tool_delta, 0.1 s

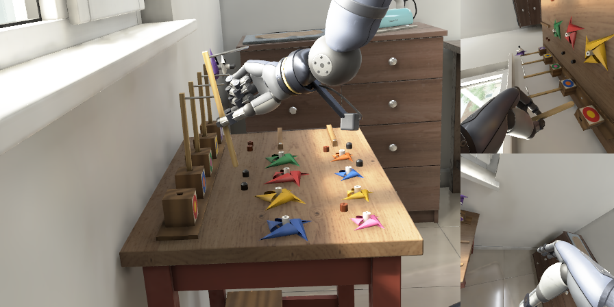R 377 -26 1609, 0 100 0, -76 0 65, 96, tips 15 -12 123, 21 106 124, 4 106 125, -13 107 122, -28 104 102. L -27 211 907, -88 48 3, 1 7 -100, 0, tips 15 -37 124, 16 -57 125, 7 -45 65, -10 -42 58, -22 -41 52. Base. Camera 393, -2 29 96, 100 8 0

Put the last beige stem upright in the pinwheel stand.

R500500500t500500500 L484507547506488505500t501494498i501506498m500500500r500500500l500500500 B500500500
